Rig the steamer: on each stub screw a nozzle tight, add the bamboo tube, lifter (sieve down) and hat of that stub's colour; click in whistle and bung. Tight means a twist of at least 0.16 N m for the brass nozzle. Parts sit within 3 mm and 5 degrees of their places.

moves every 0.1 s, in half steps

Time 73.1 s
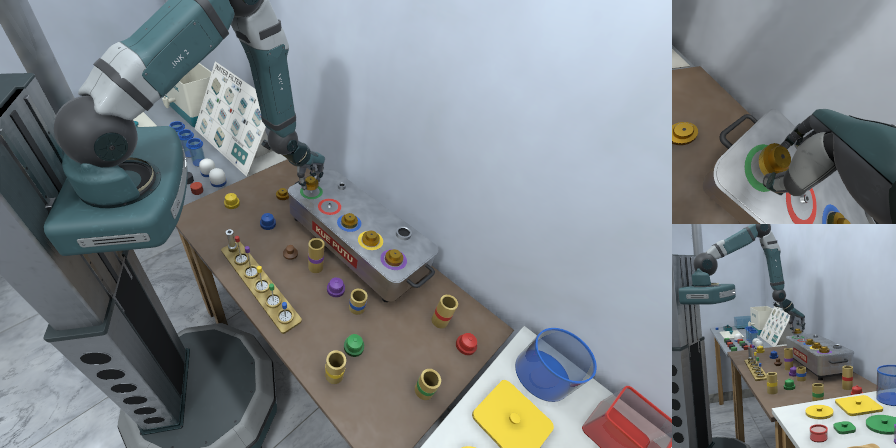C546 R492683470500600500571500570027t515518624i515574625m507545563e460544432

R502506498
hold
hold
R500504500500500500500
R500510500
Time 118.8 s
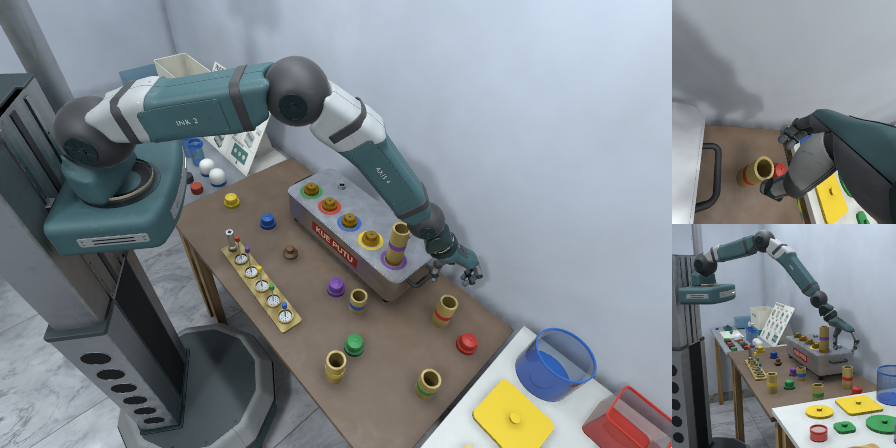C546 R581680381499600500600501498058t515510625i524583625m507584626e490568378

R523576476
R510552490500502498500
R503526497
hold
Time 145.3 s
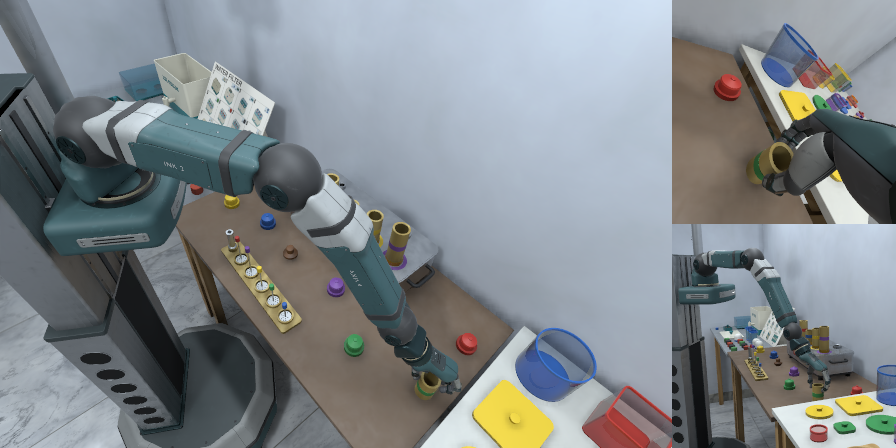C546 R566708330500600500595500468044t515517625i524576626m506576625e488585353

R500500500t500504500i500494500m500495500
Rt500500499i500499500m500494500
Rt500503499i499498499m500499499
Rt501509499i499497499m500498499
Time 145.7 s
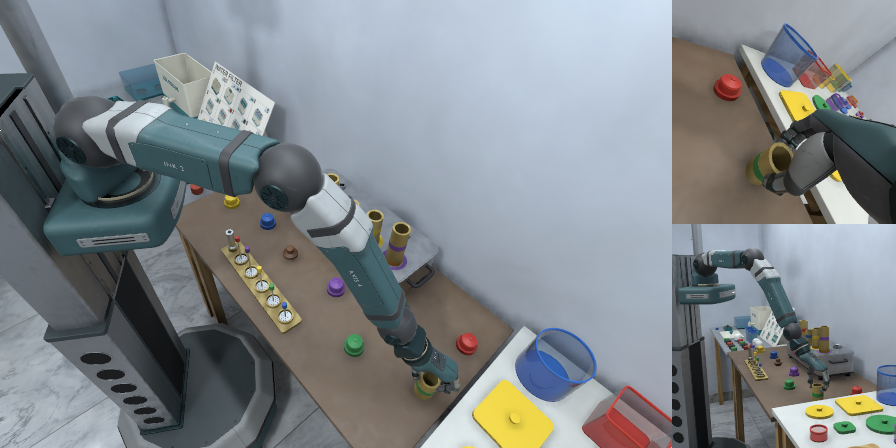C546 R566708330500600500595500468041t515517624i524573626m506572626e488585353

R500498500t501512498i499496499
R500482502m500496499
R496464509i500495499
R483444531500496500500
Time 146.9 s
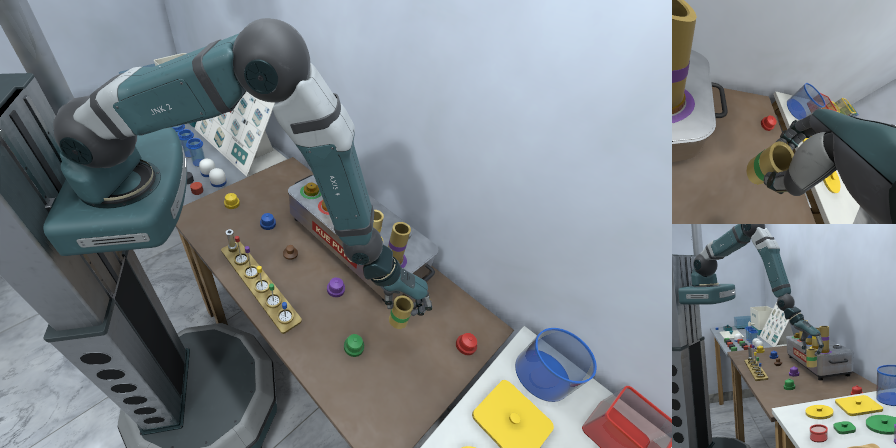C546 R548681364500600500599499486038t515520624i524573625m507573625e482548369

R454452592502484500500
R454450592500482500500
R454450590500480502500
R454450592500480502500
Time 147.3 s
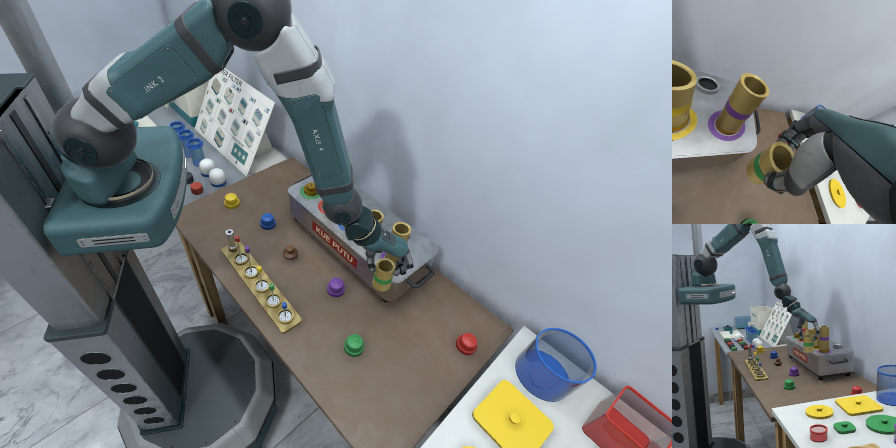C546 R540671380501600500600499497038t515520624i524573625m507573625e475536379

R454452592502480500500
R454452592502480500500
R454450592502478502500
R454450592500478502500
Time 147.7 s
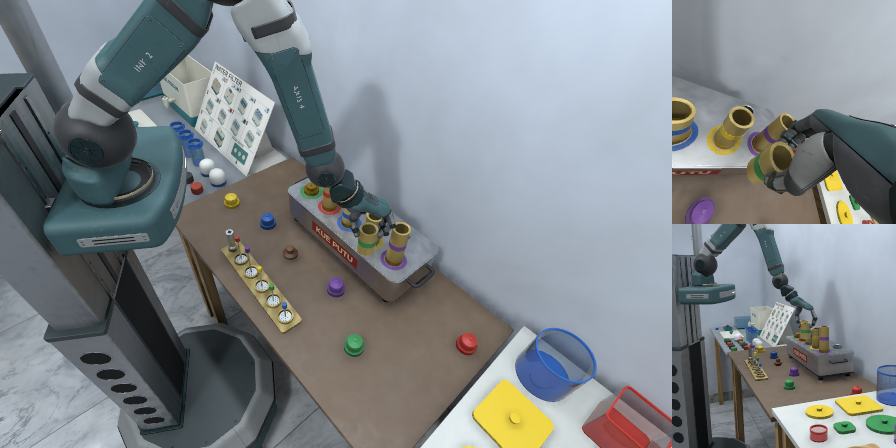C546 R530661399501600500599499512038t515520624i524573625m507573625e466526389

R454450592500478500500
R454452592502478500500
R451452594502476502500
R453452594500476502500
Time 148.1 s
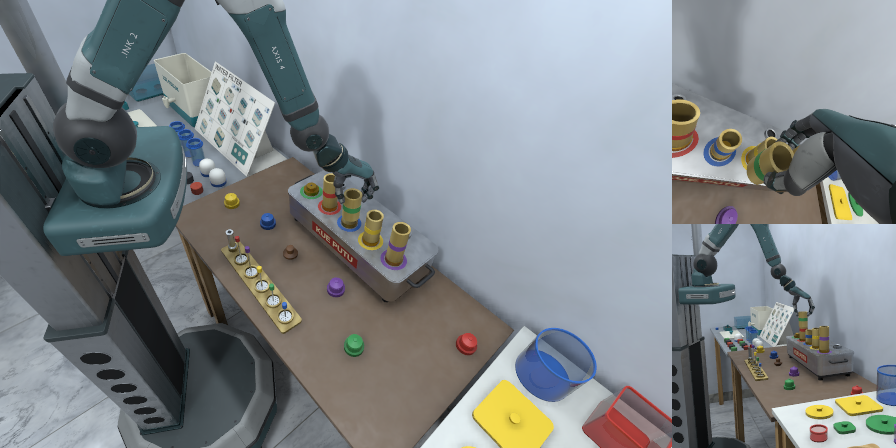C546 R518649420500600500595500531038t515520624i524573625m507573625e454518395

R451454596500476500500
R450460598502474500500
R448468599502474500500
R448478601500474500500
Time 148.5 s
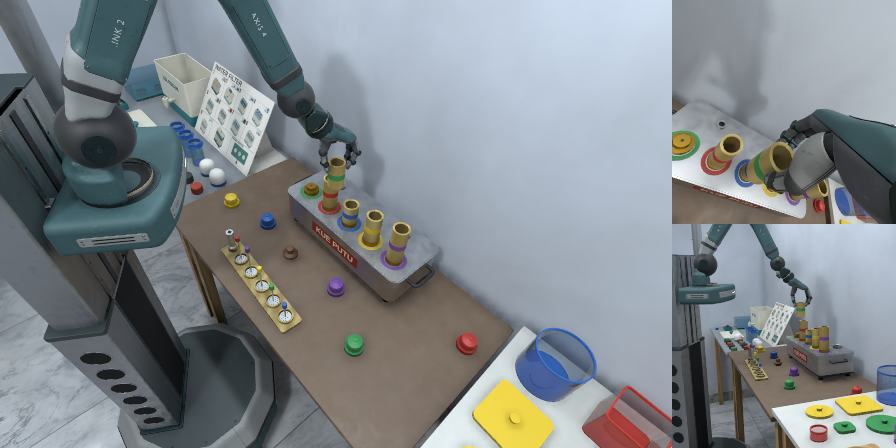C546 R508640440501600500587500548038t515520624i524573625m507573625e443513400

R448490601500474502500
R448510599500474502500
R451532596502476500500t502513498
R458562581502480500500
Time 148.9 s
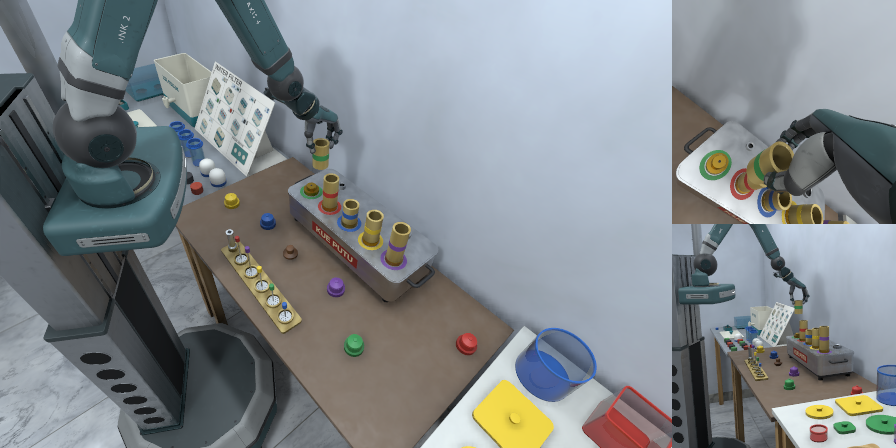C546 R498642459500600499577500564038t515520624i524573625m507573625e442515408

R468584565502486500500
R476598544502490500500
R486598528502494500500
R491580512
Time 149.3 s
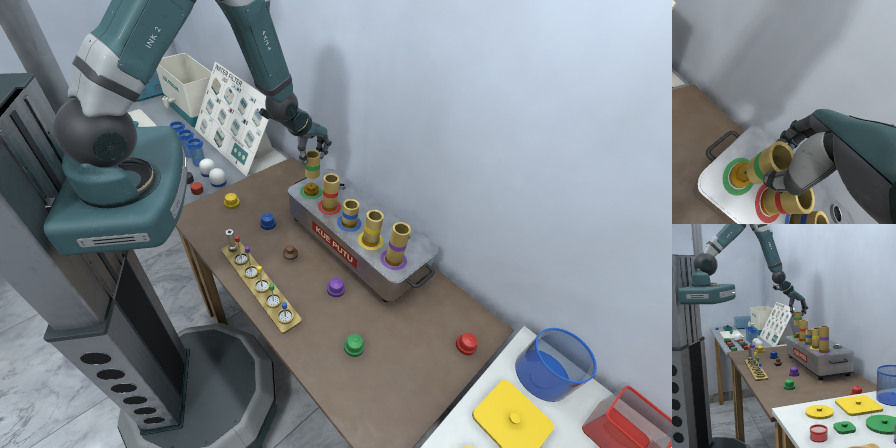C546 R493659469500600500571500570038t516520624i524573625m507573625e450527422

R495554505
R498526502
R500508500
hold
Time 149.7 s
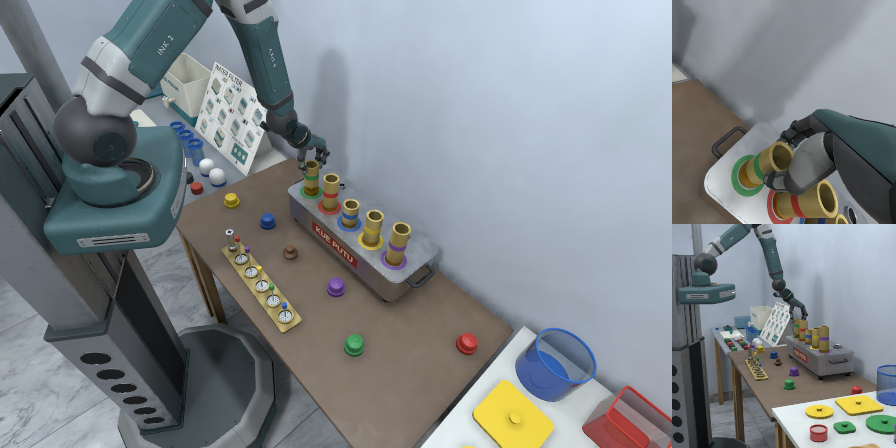C546 R492669470500600500571500570038t516520624i524573625m507573625e454533426

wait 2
R500504500
R500510500
R500518500
R498524498
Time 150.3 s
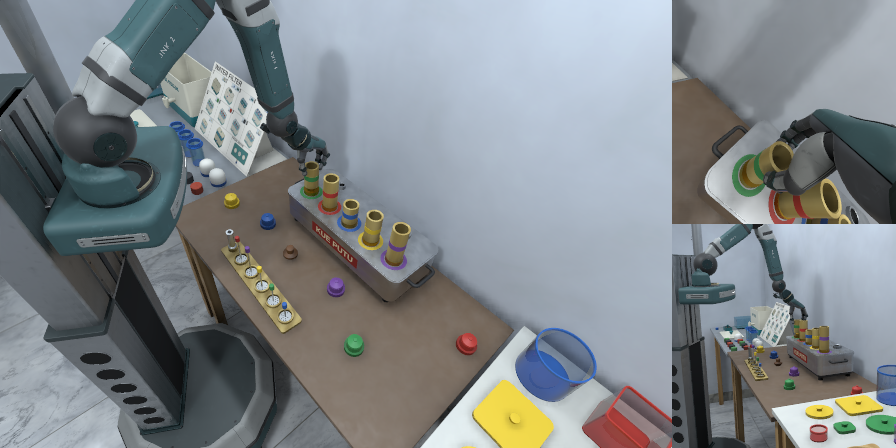C546 R492671470500600500571500570038t516520624i524573625m507573625e455535427

R500522498
R500516500
R500508500
hold
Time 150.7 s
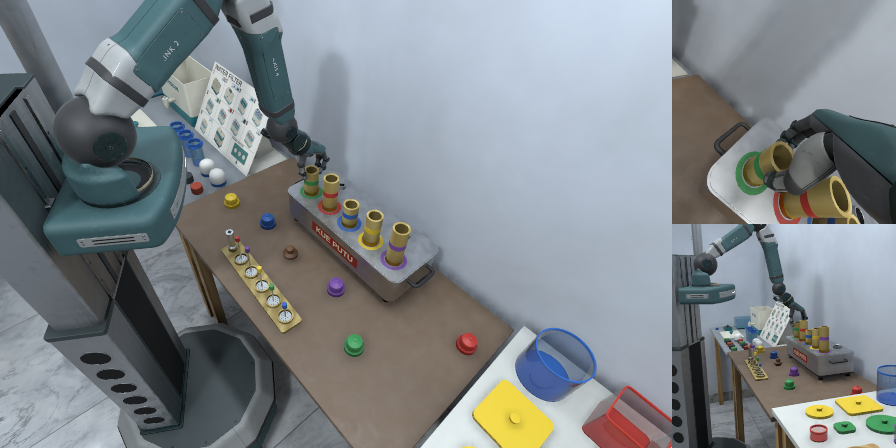C546 R492674470500600500571500570038t516520624i524573625m507572625e456537429

Rt500512498
hold
Rt500509498i499495499m500496499
Rt500503500i500498500m500499500
R500502500t500499500i500501500m500501500
R500500500t500497500i500503500m500503500
R500498500t500495500i500505500m500505500
Rt500491500i500510500m500510500
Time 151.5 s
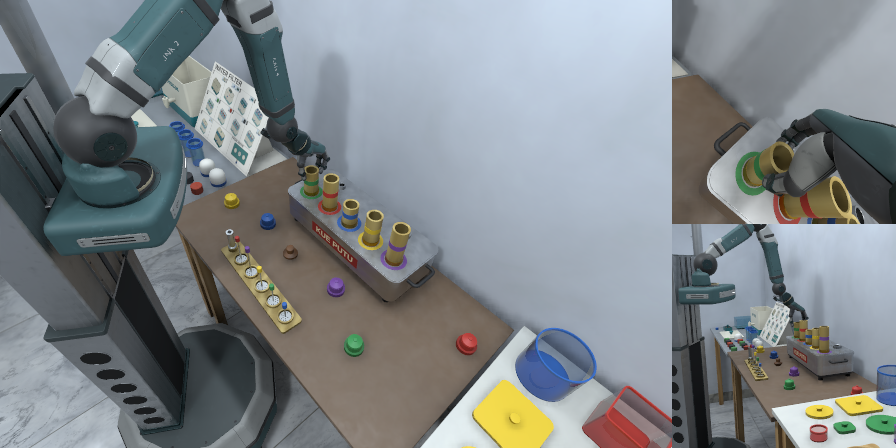C546 R492674470500600500571500570046t515515624i524577625m507576625e456537429

Rt500493500i500508500
Rt500496500i500505500m500505500
hold
hold
R500492500
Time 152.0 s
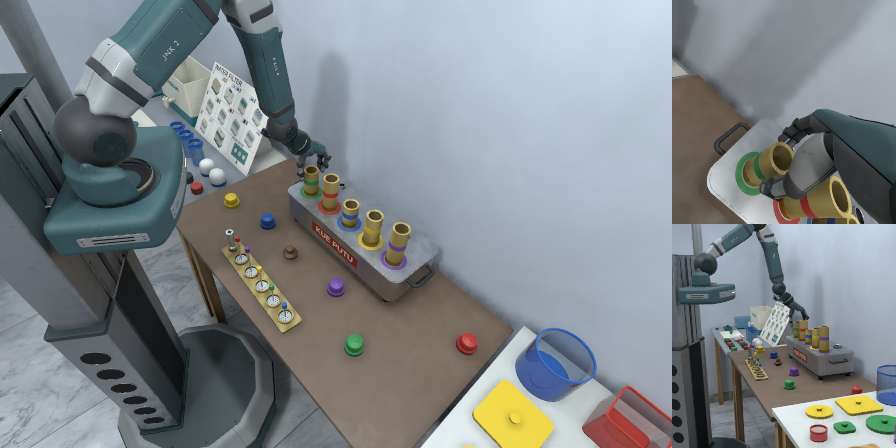C546 R492674470500600500571500570059t515510624i524584625m507583625e456537429

R500478500e498478498
R500462500e500464500
R500452498e498452500
R498448498e497450495
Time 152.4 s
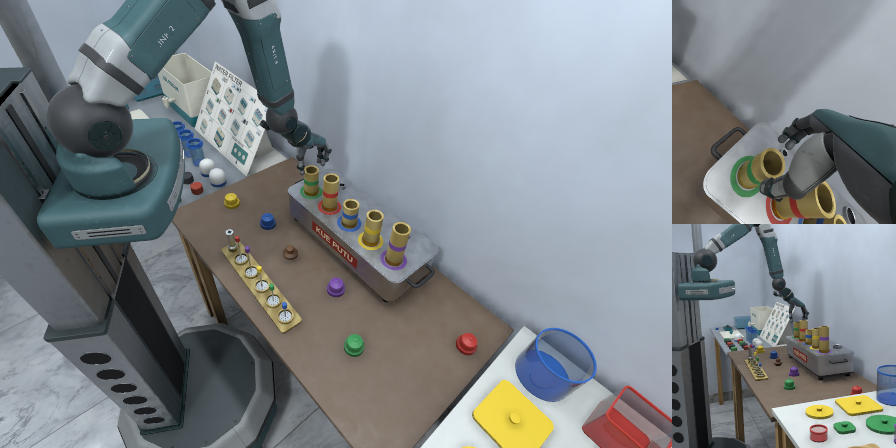C546 R492666470500600500571500570059t515510624i524584625m507583625e456530428

R498450500e497452497
R500456500e500456500
R500458500e502458500
R500456500e500456500
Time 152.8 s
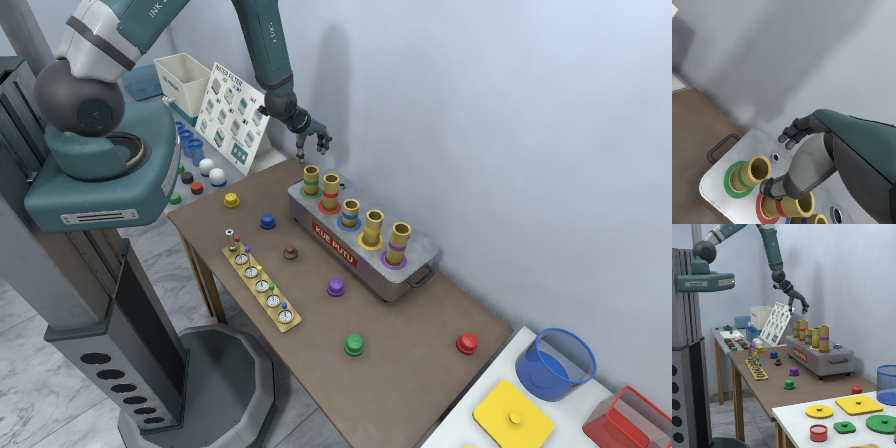C546 R492656470500600500571500570059t515510624i524584625m507583625e455520428

R500456500e500456500
R500458500e500458500
R500466500e503464503
R500478500e507476506
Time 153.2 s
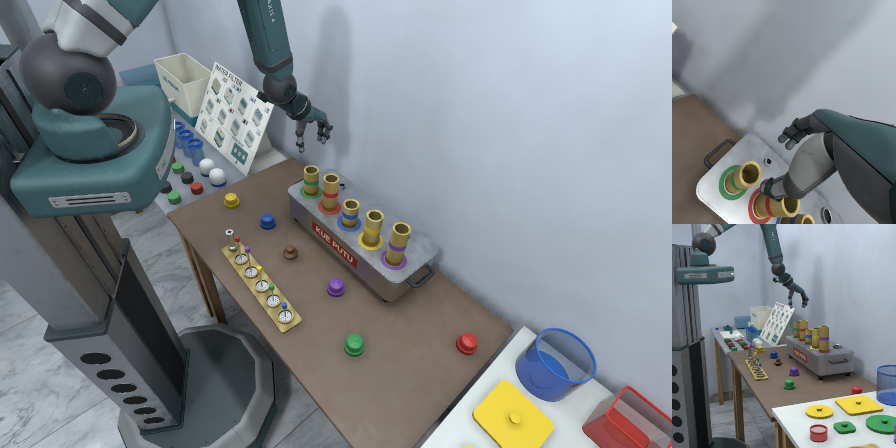C546 R492648470500600500571500570059t515510624i524584625m507583625e455511428

hold
hold
hold
hold
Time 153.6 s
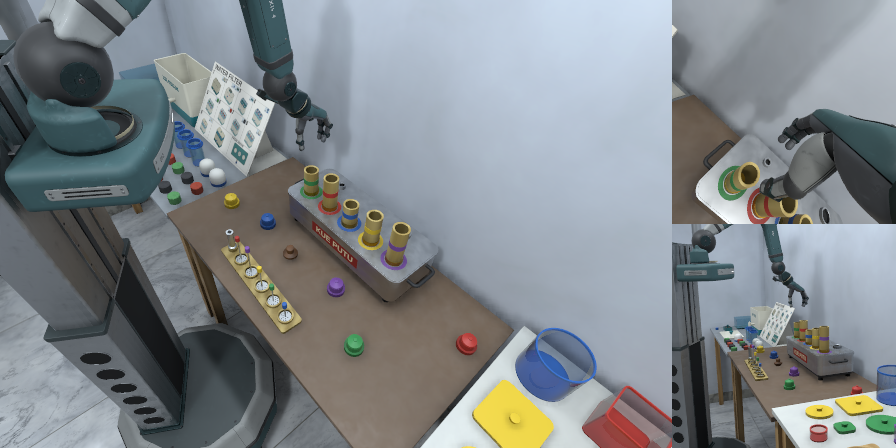C546 R492646470500600500571500570059t515510624i524584625m507583625e456510428

hold
R490500488498498500500t500511500i500490500m500491500
R477504475t500514500i500488500m500488500
R456522456t500513500i499488500m500488500
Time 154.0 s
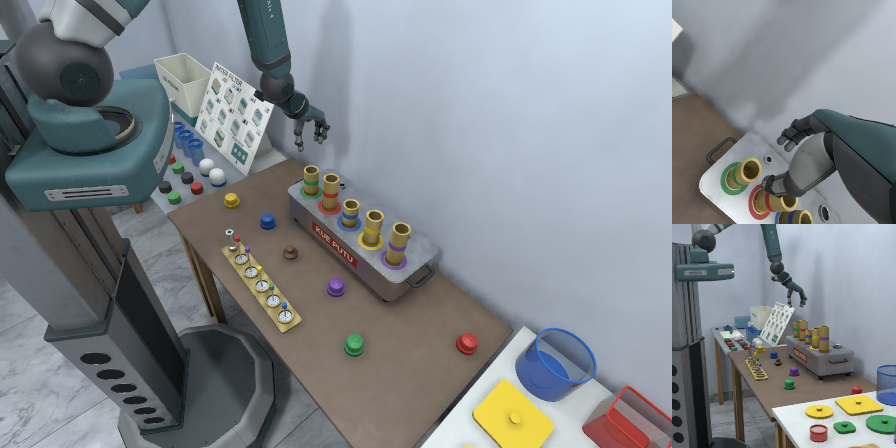C546 R490647468500600499571501571044t515518624i524576625m507576625e456509428

R441542442t500510500i499489500m500489500
R434554435t500501500i500498500m500499500
R434558435t500506499i500496499m500497499
R434558435t500499500i500499500m500499500
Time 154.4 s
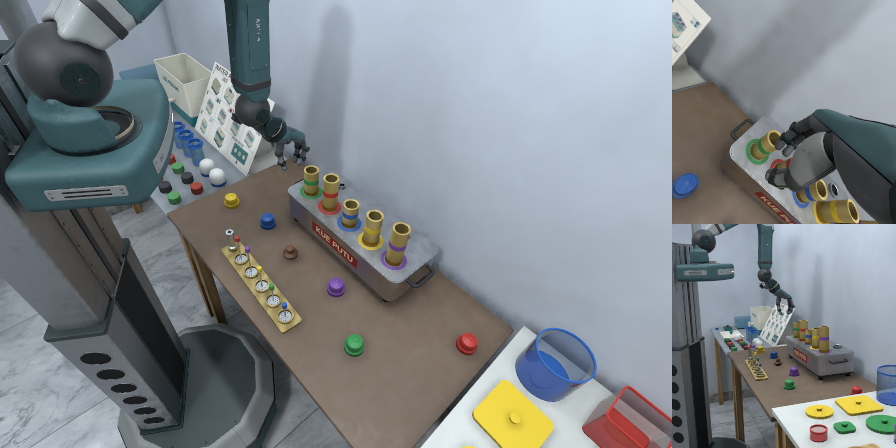C546 R477657454500600500571500571029t515525624i524569625m507569625e459516432

R432558434t500504499i500496499m500496499
R432558434500498500500t500502500i500498500m500498500
R434558435t500503500i500499500
R438556438t500501501m500499501
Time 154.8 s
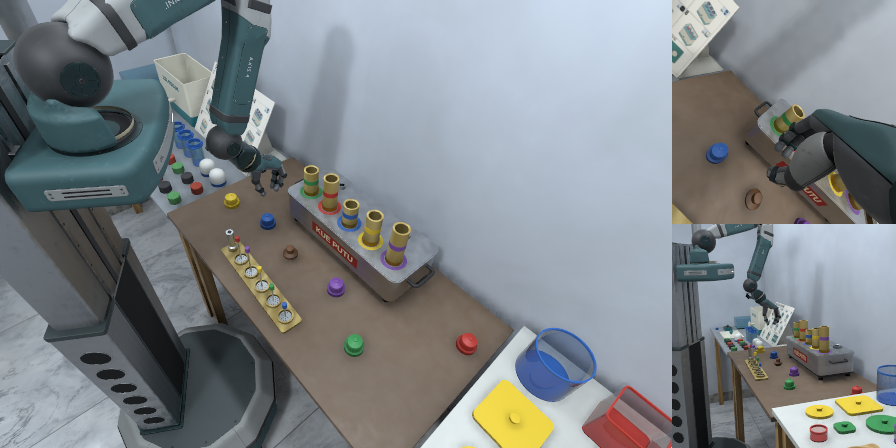C546 R464668442500600500570500571023t515528624i524565625m507566624e465533437

R441552440500500500500t500503500i500499500m500499500
R445550443t500499500i500501500m500501500
R448548448t500499500i500499500m500500501
R451548453
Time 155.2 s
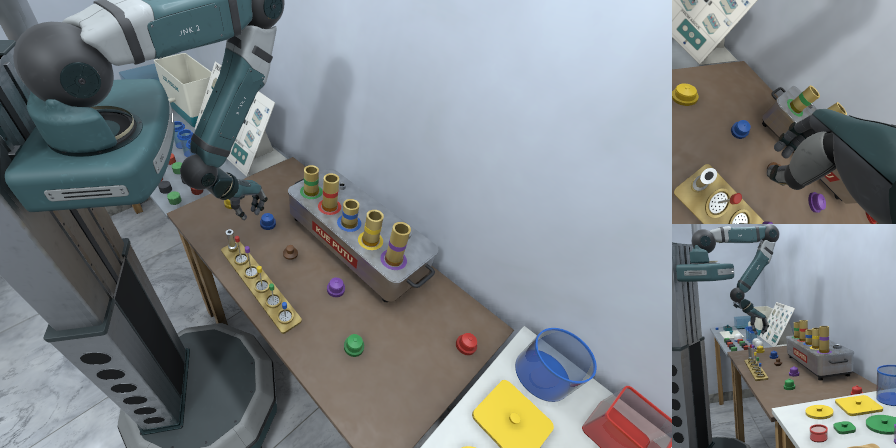C546 R451679430501600500570500571021t515529624i524566625m507566625e468555441

R456548458i500499500m500499500
R468542469
R480534479
R492520490
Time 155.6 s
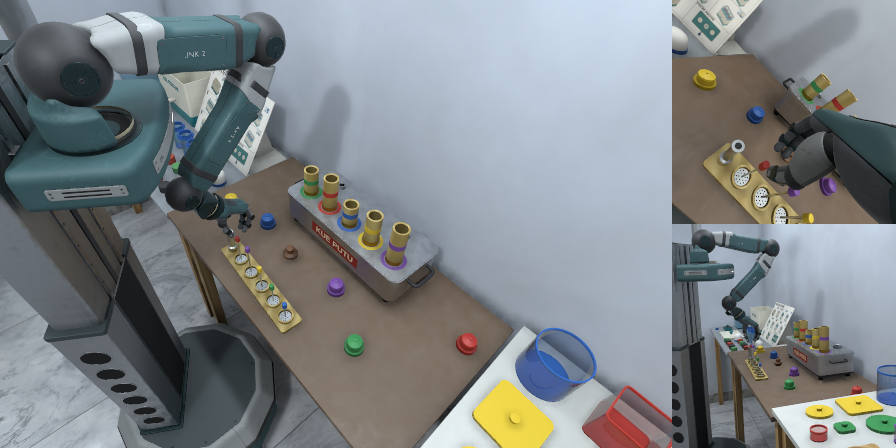C546 R443690421500600500570500571021t515528624i524565625m507565625e467571441

hold
R500500500
hold
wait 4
R500500498
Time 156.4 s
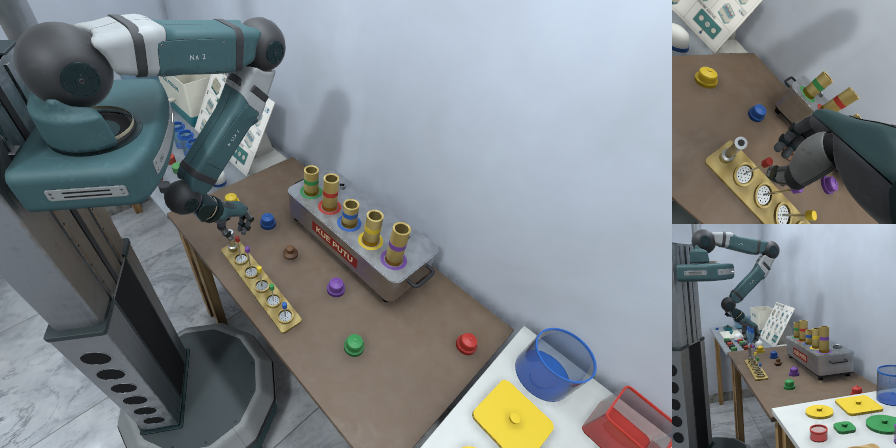C546 R443690421500600500570500571021t515528624i524565625m507565625e467572440

hold
hold
hold
R498516502500498500500t500505500i500496500m500495500
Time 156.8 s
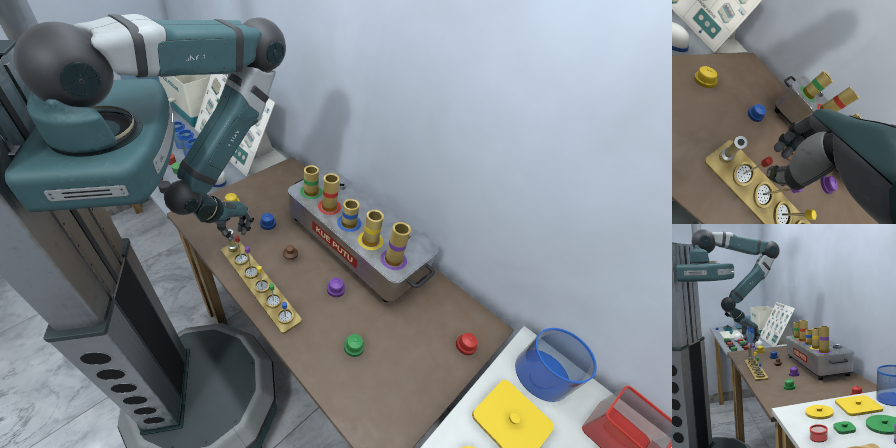C546 R443690421500600499570500571021t515528624i524565625m507565625e467572440

R497530503
R500530502i500496500
R500520500t500504500i500496500m500495500
R500510500t500504500i500496500m500495500
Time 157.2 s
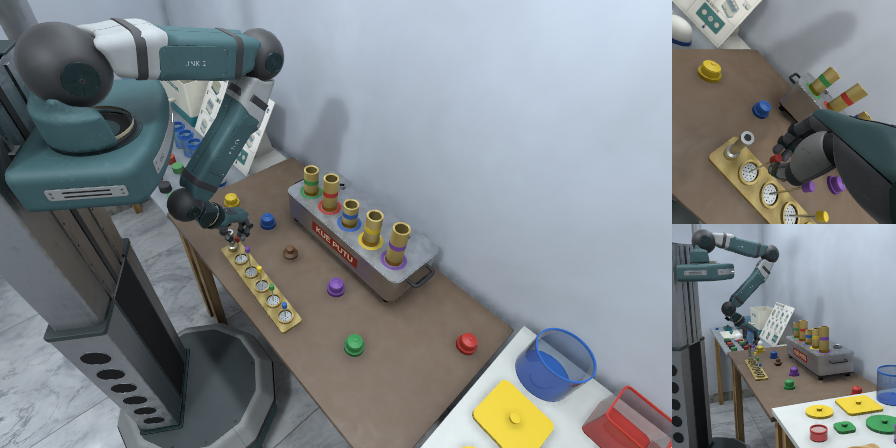C546 R442696421500600499569500572010t515534624i524560625m507558625e466577440

Rt500504500i500496500m500495500
Ri500499500m500495500
Rt500499500i500501500m500495500
Rt500504499i499498499m500499499
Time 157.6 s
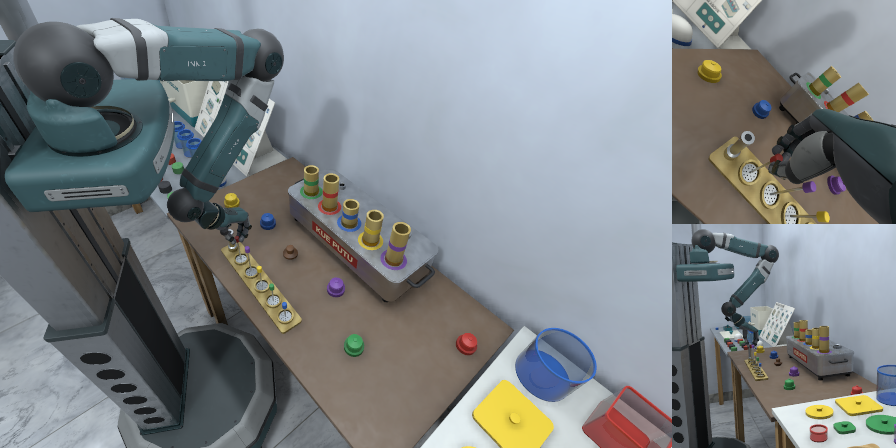C546 R442696421500600500569500572007t516534625i524559625m507554626e466577440

Rt500509497i499495499m499498498
hold
Rt501509497m499497498
R500496500i499494498
